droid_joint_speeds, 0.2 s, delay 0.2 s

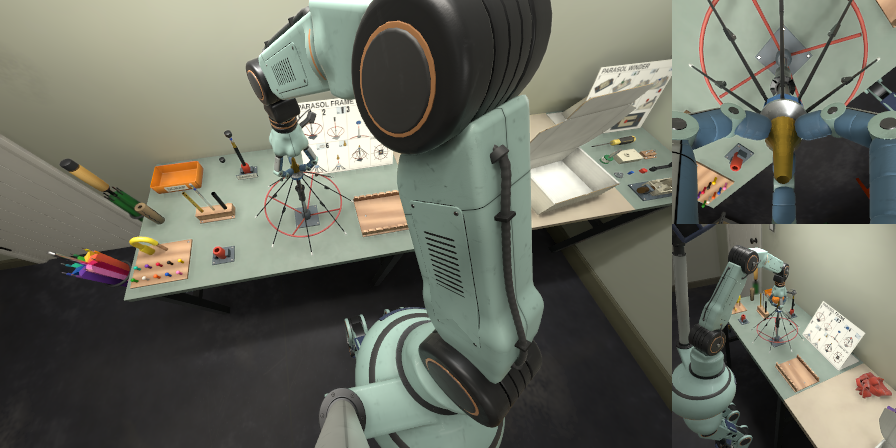R joints -26 27 88 -4 58 -165, 480 234 279, 0 0 -100, -97 -23 0, 21, tips 0 -19 132, 16 9 132, -16 9 131. Torso joints 283. Base. Camera 35 199 774, 45 -8 -89, -18 -98 0

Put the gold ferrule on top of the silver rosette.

[0.00, -0.02, 0.00, 0.00, 0.02, 0.00, 0.95, 0.000, 0.000, 0.000, -0.005, -0.001, -0.004, 0.002, -0.005, -0.001, 0.000, 0.000, 0.000, 0.00]
